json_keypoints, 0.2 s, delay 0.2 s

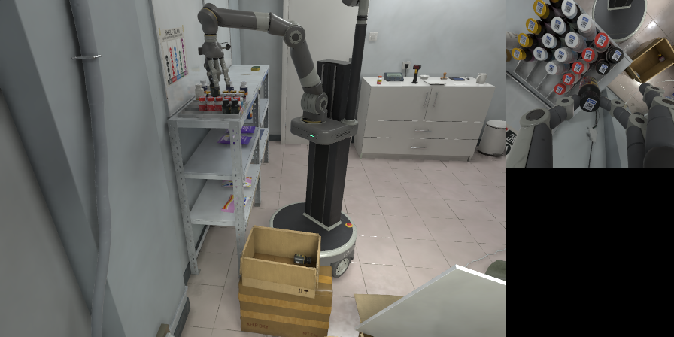R 558 -217 1288, -5 -12 -99, 8 99 -12, 29, tips 0 -27 176, 30 95 176, 0 25 178, -30 95 176. Base. Camera 1325 1140 1577, -53 -72 -46, -80 60 -3
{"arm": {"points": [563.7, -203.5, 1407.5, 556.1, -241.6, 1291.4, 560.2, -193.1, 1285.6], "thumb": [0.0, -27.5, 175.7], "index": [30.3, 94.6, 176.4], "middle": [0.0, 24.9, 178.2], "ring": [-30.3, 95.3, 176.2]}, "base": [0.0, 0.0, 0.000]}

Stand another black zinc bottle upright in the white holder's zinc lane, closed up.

{"arm": {"points": [567.0, -205.3, 1383.6, 557.2, -234.7, 1266.4, 560.3, -200.4, 1262.6], "thumb": [0.0, -20.4, 174.0], "middle": [0.0, 13.6, 175.1], "ring": [-30.3, 95.2, 176.2]}, "base": [0.0, 0.2, 0.000]}
